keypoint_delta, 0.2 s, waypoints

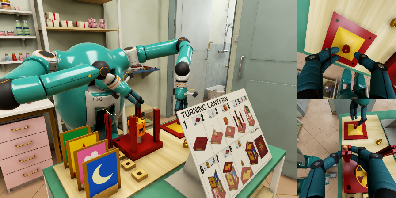R -53 273 802, 54 71 45, 64 0 -77, 15, tips 0 -16 145, 12 16 146, -12 16 146. L 162 367 896, 0 100 0, -48 0 -88, 38, tips 0 28 145, 12 -27 147, -12 -27 146. Base. Camera 459, 0 30 95, 100 1 0

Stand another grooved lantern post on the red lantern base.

R502502503510501487491501509t500511496i500491497m500492497 L500500500502500504498500496t500500500i500500500m500500500 B500500500
